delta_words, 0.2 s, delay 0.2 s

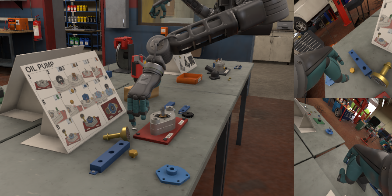R 71 29 1884, -1 100 1, -100 -1 4, 13, tips 17 27 107, 17 67 108, 6 43 74, -10 41 66. L -23 301 779, 0 100 0, 48 0 88, 25, tips 15 -19 125, 15 -74 126, 6 -44 74, -10 -40 66. Base. Camera 417, 0 29 96, 100 -1 0

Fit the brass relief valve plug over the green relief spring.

R right 0 L left 3 down 44 near 6 ccw 4 close 1t500500500i500500500m500500500r500500500
